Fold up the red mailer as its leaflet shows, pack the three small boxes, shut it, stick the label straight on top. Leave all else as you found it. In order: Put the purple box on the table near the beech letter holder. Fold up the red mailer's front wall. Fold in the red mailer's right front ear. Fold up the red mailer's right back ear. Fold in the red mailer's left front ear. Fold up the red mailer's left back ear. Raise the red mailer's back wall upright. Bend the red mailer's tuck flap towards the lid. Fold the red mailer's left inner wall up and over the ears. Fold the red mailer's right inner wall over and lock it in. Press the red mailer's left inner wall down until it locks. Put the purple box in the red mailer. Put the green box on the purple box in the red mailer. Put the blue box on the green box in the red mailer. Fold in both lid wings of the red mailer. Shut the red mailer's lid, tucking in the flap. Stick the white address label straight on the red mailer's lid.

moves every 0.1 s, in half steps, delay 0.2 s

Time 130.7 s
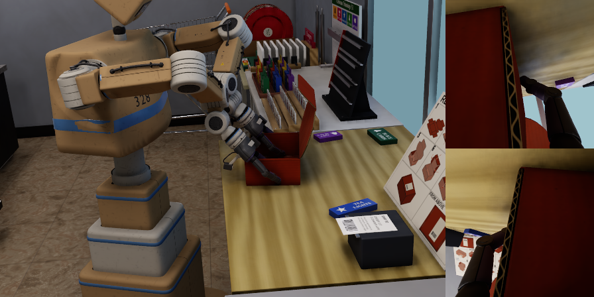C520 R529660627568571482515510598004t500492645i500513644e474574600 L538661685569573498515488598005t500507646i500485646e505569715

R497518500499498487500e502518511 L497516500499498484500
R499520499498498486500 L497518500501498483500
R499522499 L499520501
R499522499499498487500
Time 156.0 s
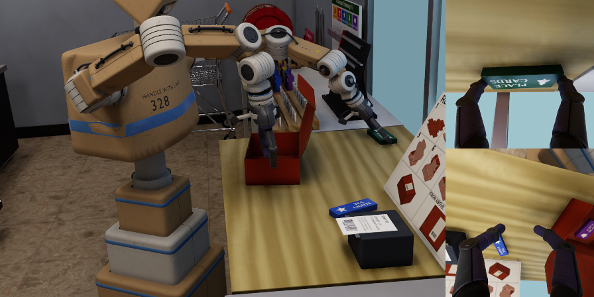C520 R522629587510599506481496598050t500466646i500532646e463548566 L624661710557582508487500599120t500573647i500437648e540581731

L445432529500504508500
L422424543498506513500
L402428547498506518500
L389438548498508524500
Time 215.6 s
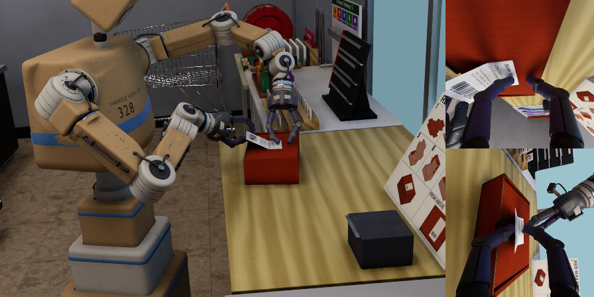C520 R510635656576541551551414494013t500485646i500514646e447632563 L537642657494586450599499487019t500520647i500484647e498566729

R475462397512480508500 L463482504t500498499
R477464402511482506500 L450488505t500495498e492488529
R480468417510484507500 L449502507e493494528
R487474442507488504500 L460514507
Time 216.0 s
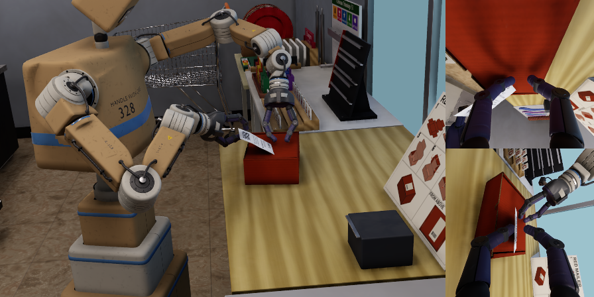C520 R505628638568538563554416492014t500484646i500514646e440626544 L532640658494587450599500488020t500520647i500484647e496564734

R494484467504492502500 L479520503
R498494489t500500501 L490512501
L496496501
L496488501
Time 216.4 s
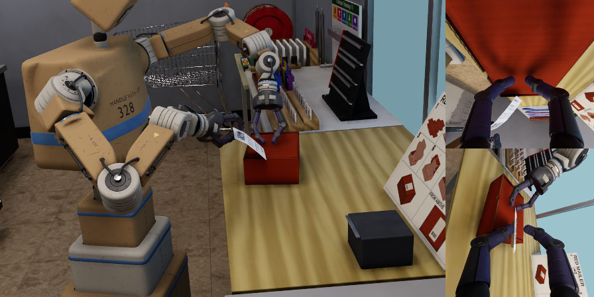C520 R503624628562537569556418493014t500484646i500514646e435622535 L526643659494587450599500488016t500517646i500484647e496565737

L497480500
L497482500
hold
hold
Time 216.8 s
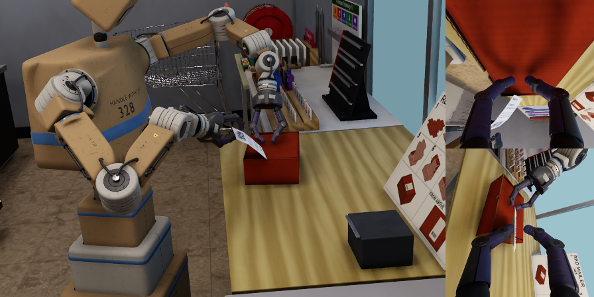C520 R503624627562537569556418493014t500484647i500514646e435622535 L525641659494587450599500487016t500517646i500484647e495563737

L499496501
Rt500500499
hold
L497498500
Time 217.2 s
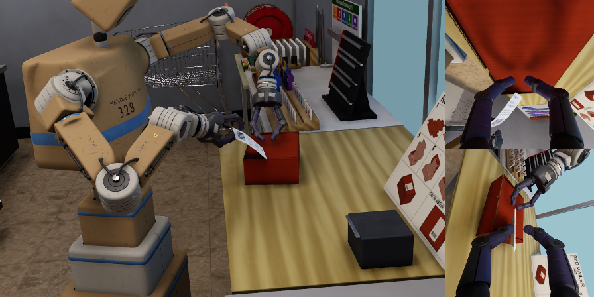C520 R503624627562537569556418493014t500484647i500514646e435622535 L525640659494587450599500487016t500517646i500484647e495563737

R499496501 L499498501
hold
R499498501
hold
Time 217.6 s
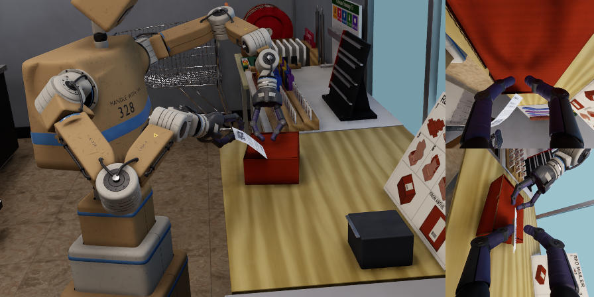C520 R503624628562537569556418493014t500484646i500514646e436622535 L525640659494587450599500487016t500517646i500484647e495563737

hold
hold
Rt500493500i500507500 L499498496t500506500i500493500
Rt500479500i500519500 L502498493t500518500i500482500
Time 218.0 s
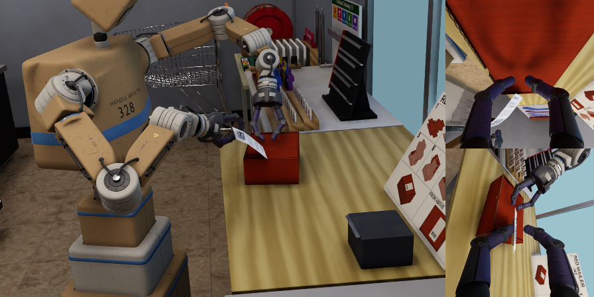C520 R503624628562537569556418493014t500484646i500514646e436622536 L525640659494587450599500487016t500517646i500484647e495563737

Rt500471499i500523500 L503496489t500523500i500477500
Rt500474498 L505496485t500517500
Rt500483498i500509500 L506496483
L508496482
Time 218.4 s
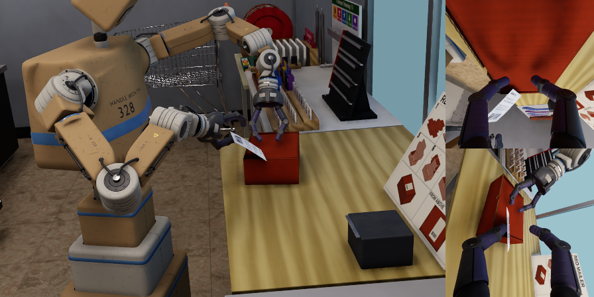C520 R503624628562537569556418493055t500460646i500532647e436622536 L526640657493587450599500487052t500536646i500467647e496563735

Rt500498500 L506502483
Rt500502501 L505508487
Rt500505502 L500516494
Rt500507502 L500518500
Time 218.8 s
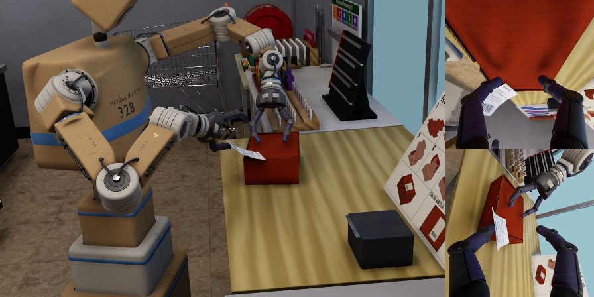C520 R503624628562537569556418493072t500449644i500537647e436622536 L528641654493587451599500487063t500540646i500461647e497564731

Rt500507501 L497508503
Rt500507501 L498494507
Rt500506500 L501486521
L503480535
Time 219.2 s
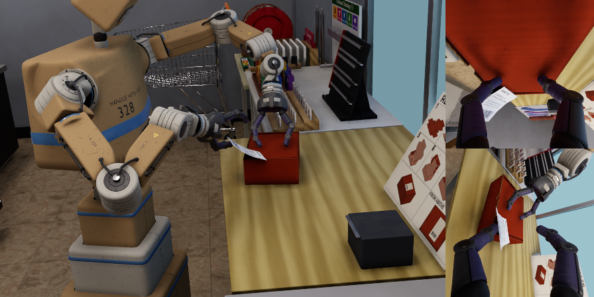C520 R503624628562537569556418493064t500457646i500537647e436622536 L528643653494587450599500487063t500540646i500461647e497565731

Rt500503500 L503488547
L501500548
Rt500501500 L502514534
L499518517
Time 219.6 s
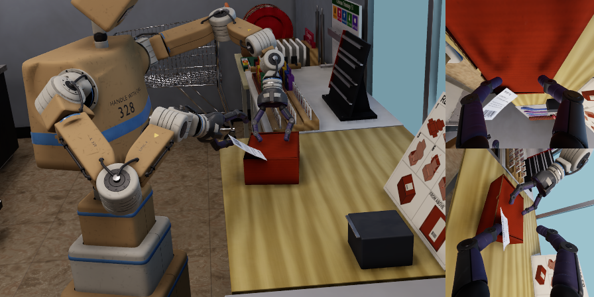C520 R503624628562537569556418493059t500462646i500537647e436622536 L529641661494587450599500487063t500541646i500461647e496564737

Rt500499500 L500506506
L497490508
L498466524503500500500
Rt500499500 L497444541504500499500
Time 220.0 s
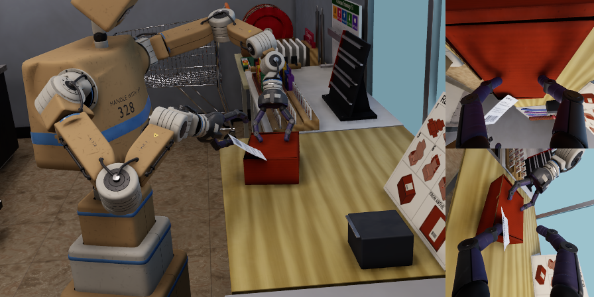C520 R503624628562537569556418493059t500462646i500537647e436622536 L530643664494587450599500487063t500540646i500461647e495565739

L498430562507500499500
L499426578508500500500
Rt500499499 L498426583508500500500e467446526
L500430579508500500500e468450519
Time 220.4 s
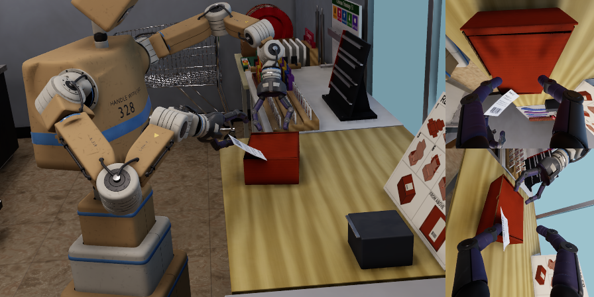C520 R503624628562537569556418493059t500461646i500537647e436622536 L530632674495588453599499488063t500541646i500461647e490557746

L499442564
Rt500499500 L498460542506500500500
L498480521
hold
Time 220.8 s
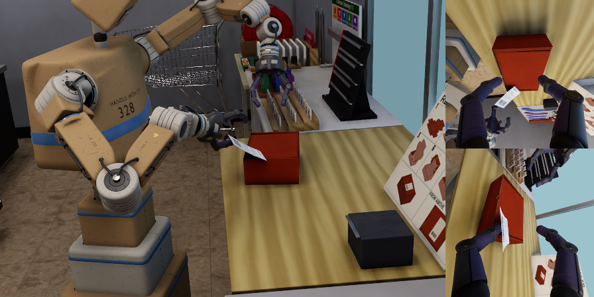C520 R503624628562537569556418493060t500461645i500537647e436622536 L530619689495590457599500488063t500541646i500461647e485549750

hold
Rt500500501
hold
Rt500501501
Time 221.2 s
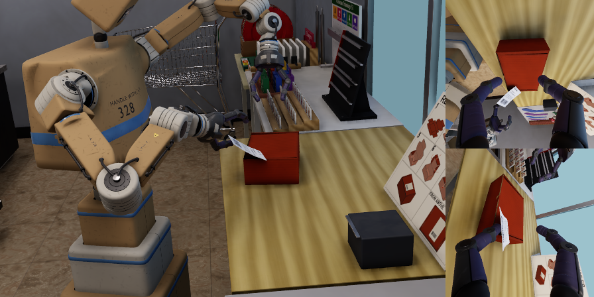C520 R503624628562537569556418493061t500460646i500537647e436622536 L530618691495591458599500488063t500541646i500461647e484548750

Rt500501500
Rt500500499i500495500
hold
Rt500499500i500495500
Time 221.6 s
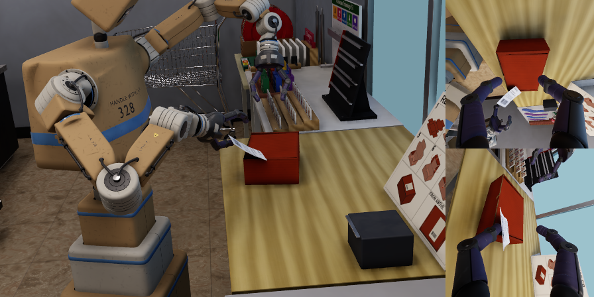C520 R503624628562537569556418493060t500461646i500537647e436622536 L530618691495591458599500488063t500541646i500461647e484548750

Ri500495500
Ri500495500
Ri500495500
Ri500495500
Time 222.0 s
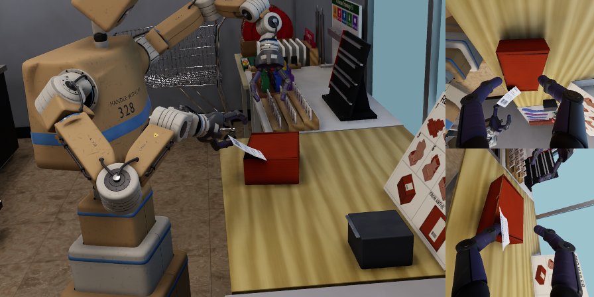C520 R503624628562537569556418493055t500460646i500532647e436622536 L530618691495591458599500488063t500541646i500461647e484548750

Ri500495500
Ri500495500
Ri500495500
Ri500495500
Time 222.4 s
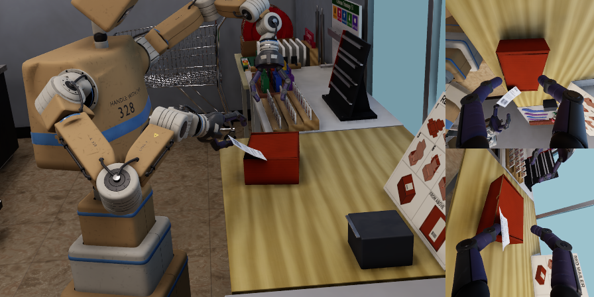C520 R503624628562537569556418493050t500460646i500526647e436622536 L530618691495591458599500488063t500541646i500461647e484548750

Ri500495500
Ri500495500
Ri500495500
Ri500495500
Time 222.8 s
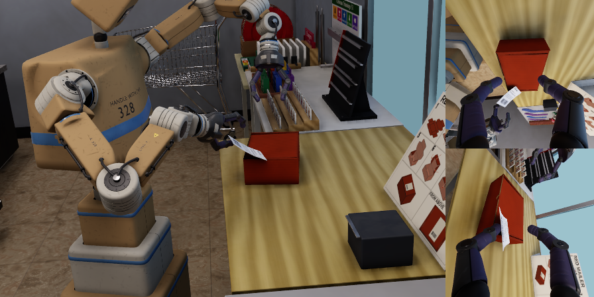C520 R503624628562537569556418493044t500460646i500520647e436622536 L530618691495591458599500488063t500541646i500461647e484548750

Ri500495500
Ri500495500
Ri500494500
Ri500494500
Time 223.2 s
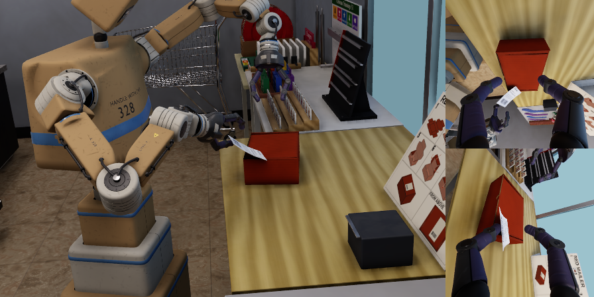C520 R503624628562537569556418493038t500460646i500514647e436622536 L530618691495591458599500488063t500541646i500461647e484548750

Ri500494500
Ri500494500
Rt500503500i500497499
Rt500508499i500491495
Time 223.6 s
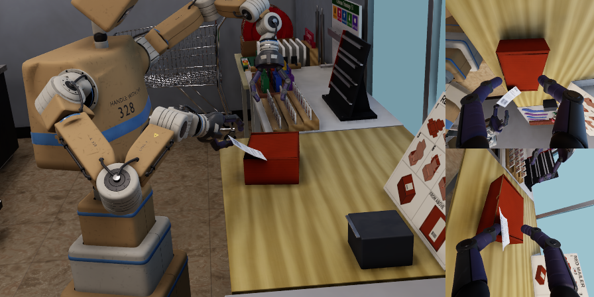C520 R503624628562537569556418493032t500460646i500508647e436622536 L530618691495591458599500488063t500541646i500461647e484548750

Rt500514498i500484491
Rt500516497i500481489
Ri500487492
Rt500511497i500488495
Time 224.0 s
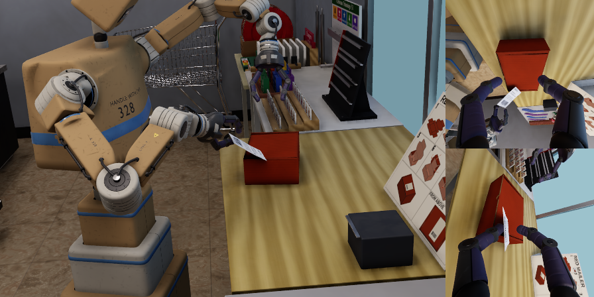C520 R503624628562537569556418493009t500470645i500496641e436622536 L530618691495591458599500488063t500541646i500461647e484548750

Rt500509498
R499496501500500497500t500509498
R498498504498502489500t500511497i500491496
R498498507495504474500t500512497
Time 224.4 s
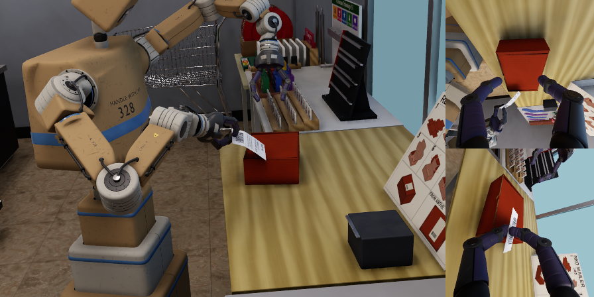C520 R503624628562537569556418493000t500476644i500488638e436622536 L530618691495591458599500488063t500541646i500461647e484548750

R500498511493506463500i500491495
R501498510491508461500t500512496
R503498506493508469500t500512496i500490494
R500498503497506479500
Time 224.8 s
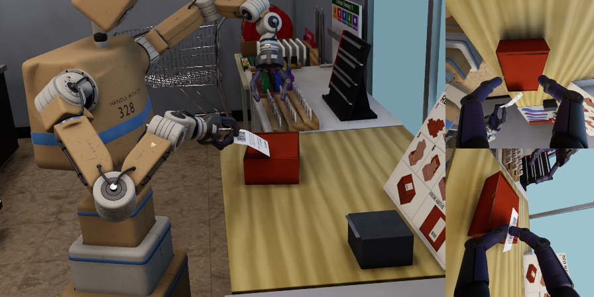C520 R503624630570527566540408495000t500477645i500488640e428633540 L530618691495591458599500488063t500541646i500461647e484548750

R500498500499502490500
hold
hold
hold
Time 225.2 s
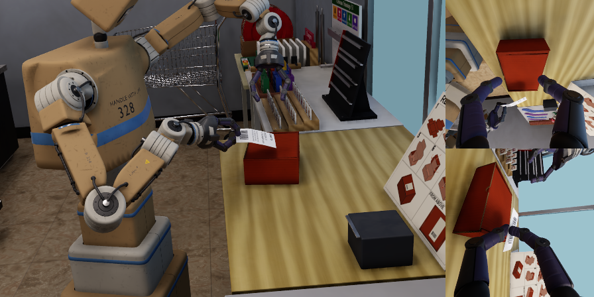C520 R504624630575520563528404497000t500477645i500488640e424637543 L530618691495591458599500488063t500541646i500461647e484548750

R505500517496502501500 L505508485497500500500t500488500i500512500
R518502537491504505500 L512522469494500500500
R537508564488508511500 L523540451490500501500t500488500i500512500
R549510585484510515500 L529550437489500502500t500488500i500512500
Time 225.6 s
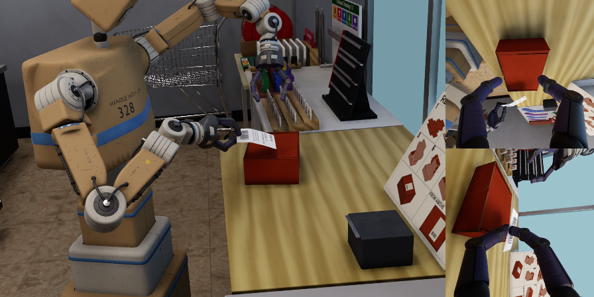C520 R505624632575521562528404498000t500477645i500488640e428638547 L531619689495590457599500488053t500535646i500465647e486550748

R553512598481512518500 L525542444490500501500t500497499i500505499
R550510595481512518500 L514526465493500498500t500487496i500520494
R537506578484510515500e569462594 L503510483t500495500i500505500
R524502552487506509500e543468564 Lt500497501
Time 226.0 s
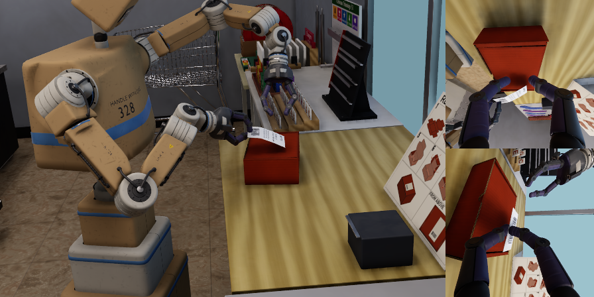C520 R516627649576536554539408506000t500477645i500488640e446634569 L537628678493587452599501487030t500524646i500477646e492557742

R511500523e520482533 Lt500499500i500503500
R503500506 Lt500486494i500522491
Ri500489493 L497498497t500500501i500498501
hold
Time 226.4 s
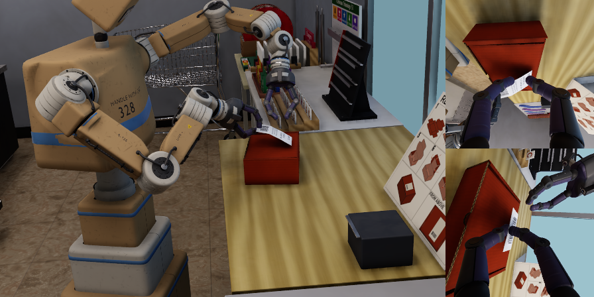C520 R521629659576544548544411512000t500477645i500488640e451630577 L537629677494587450599500487015t500517645i500486645e492558742

R497496500
hold
Re509488495
Re525466480 Lt500501500
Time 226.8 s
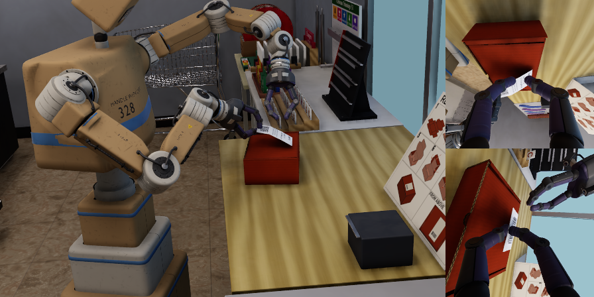C520 R521629659576544548544411511000t500477645i500488640e451630577 L537630677494587450599500487018t500518646i500483646e492558742

Re536446469
Re539436466
R499498499501500501500e536432472
Re533428477
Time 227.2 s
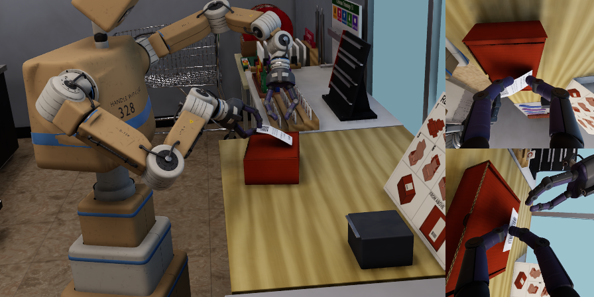C520 R521629659576544548544411511000t500477645i500488640e457621571 L538630677494587450599500487020t500519646i500482647e492558742

R499500499500500506500e524446491 L496500490499500501500
R500504497500500511500 L497508476496500501500
R501510499502500520500 L496516460494500500500
R501516499505500528500 L495522450493498501500
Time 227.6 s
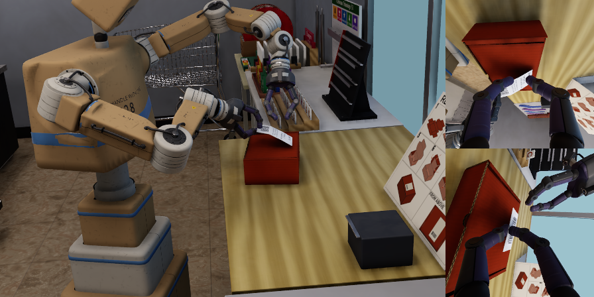C520 R521629659575546548546412511000t500477645i500488640e462611569 L537630675493586450599500487020t500519646i500482647e493559741

R501520499506500536500 L494516456
R501522499504500537500 L497508473497500500500
R500518500503500535500e515470522 L498504486
R497516500502498531500e515466516 L496508490
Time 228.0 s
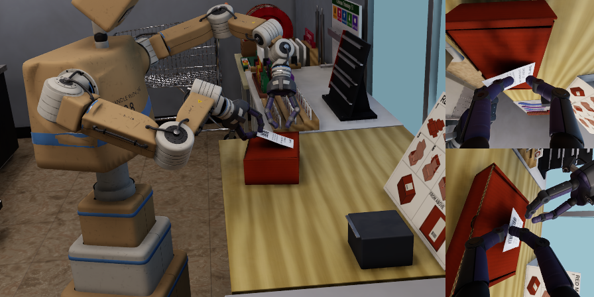C520 R522634659564559549564424508000t500477645i500488640e463611574 L537634667493584447599501488020t500519646i500482647e495562737

R499510499503500524500i500489492 L493518487
R497506497502500514500 L492530480
R496500498501500507500 L494534481
R496498498500500503500 L495528488
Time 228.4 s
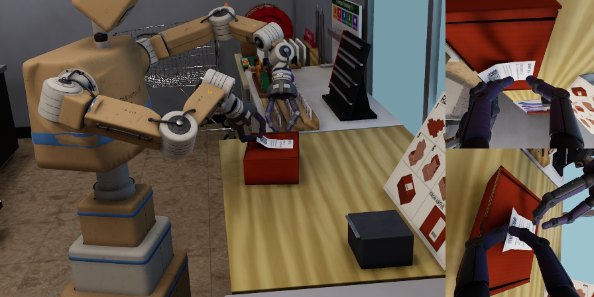C520 R522637659551569551578438507000t500477645i500488640e465606577 L537638664493584446599500488020t500519646i500482647e496565736

L496520496
L496514496
L496512498
hold
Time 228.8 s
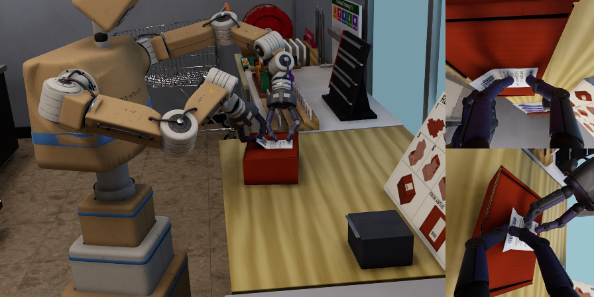C520 R522638659550570551579439507000t500477645i500488640e466606577 L537642662493584446599500487020t500518646i500482646e497567735

hold
Rt500508498i500492495 Li500501501
Rt500502500i500498499
Rt500498500i500502500
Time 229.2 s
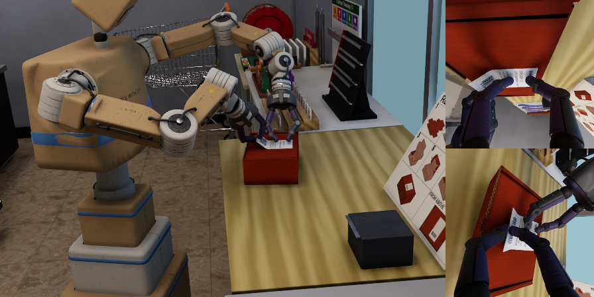C520 R522638659550570551579439507000t500477645i500488640e466606577 L537642662494584446599499488020t500518646i500481646e497568735

Rt500496499i500504500
Rt500493500i500511502
Rt500489500i500528505 Lt500501501
Rt500489501i500528506
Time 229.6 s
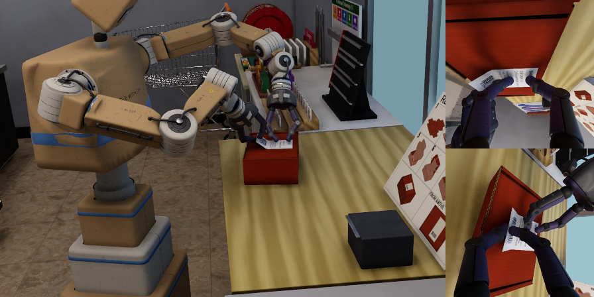C520 R522638659550570551579439507000t500474645i500490640e466606577 L537642662494584446599500487020t500518646i500482646e497568735

Rt500490500i500522504
Rt500492500i500512502
Ri500506501 Lt500502501
hold
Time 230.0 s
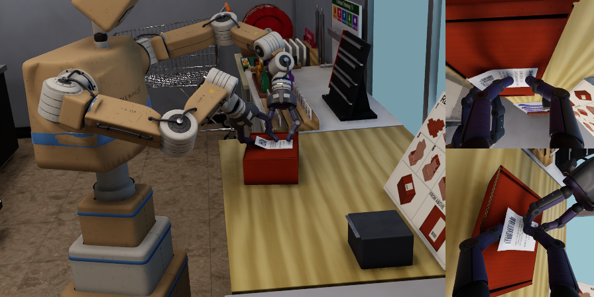C520 R522638659550570551579439507036t500465646i500518646e466606577 L537642662494584446599500487020t500518646i500482646e497568735

Ri500502501 L494512497
Li500501501
L496514498
Rt500498500
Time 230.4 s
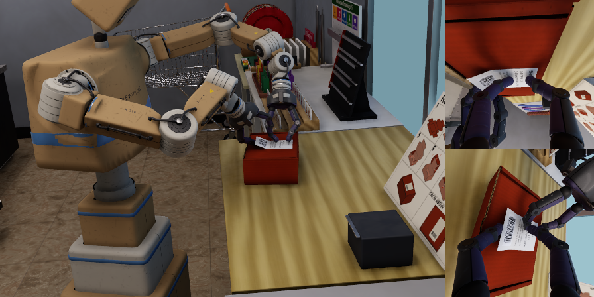C520 R522638659550570551579439507043t500462646i500522647e466606577 L537642662494584446599499488020t500518646i500482646e497568735

L497516497
Rt500499500 Lt500502501
Rt500500501
hold
Rt500501501 L494516497
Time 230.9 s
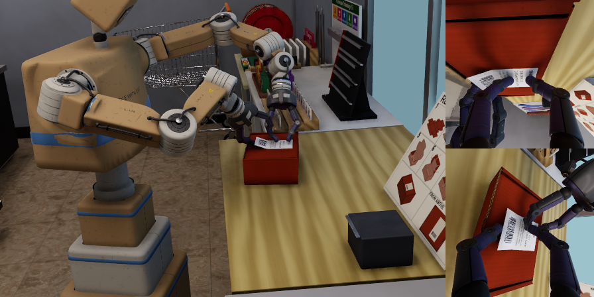C520 R521638659550570551579439507044t500462646i500522647e466606577 L537642662494584445599500488020t500518646i500482646e497568735

Rt500501500
Rt500501500
Rt500501500
hold
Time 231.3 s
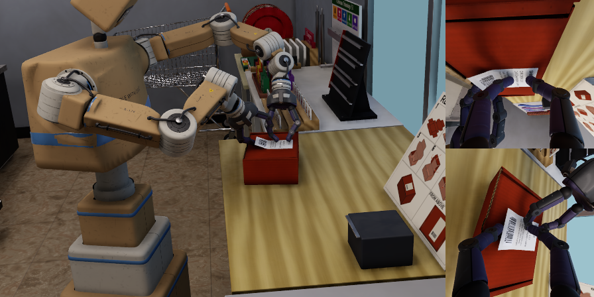C520 R522638659549570551579439507043t500463646i500522647e466606577 L537642662494584445599499488020t500518646i500482646e497568735

Rt500501500
R500496497
Rt500501500
Rt500504500
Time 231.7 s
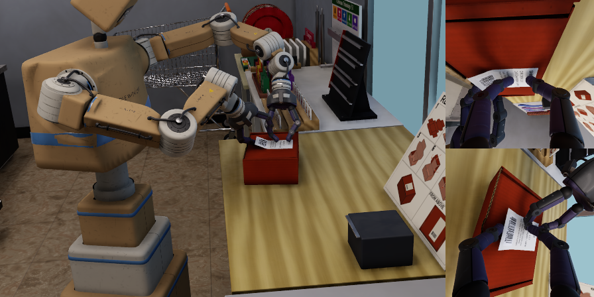C520 R522638659550570551579439507042t500464646i500522647e466606577 L537642662494584446599499488020t500518646i500482646e497568735

Rt500507500
Rt500509500
Rt500509500
hold
